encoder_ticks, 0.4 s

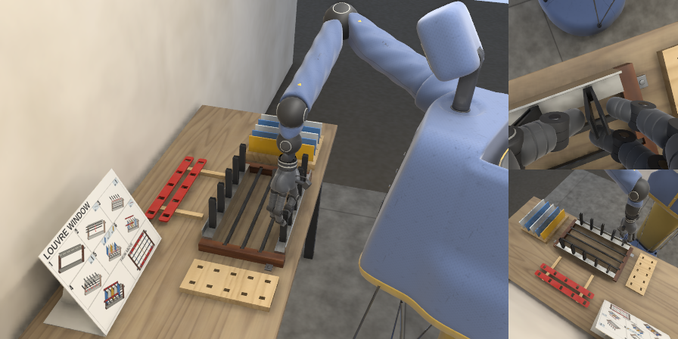R joints 105 20 -112 130 -63 1 107, 500 25 140, -5 9 -99, -1 100 9, 12, tips 0 -20 175, 15 22 178, -15 7 175. Torso joints 727. Base. Camera -242 1155 1213, 51 -66 -55, -78 -62 3
3239,2273,775,3532,1332,2059,3268,12,0,-20,175,15,22,178,-15,7,175,727,0,0,2048

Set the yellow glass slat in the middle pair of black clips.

3305,2302,816,3549,1315,2143,3275,28,0,-26,176,15,26,178,-15,25,178,729,0,0,2048
